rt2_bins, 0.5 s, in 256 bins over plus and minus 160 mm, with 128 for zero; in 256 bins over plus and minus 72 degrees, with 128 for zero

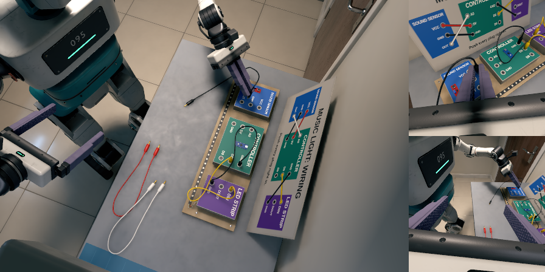R 315 -170 357, -15 86 -49, 99 16 -4, 128. L 531 283 131, 76 -17 -62, -15 -99 8, 10. Camera 732 -214 1071, -21 28 -94, 78 63 2

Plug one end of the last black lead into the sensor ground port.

0 128 128 128 128 128 128 0 135 134 99 135 124 124 255
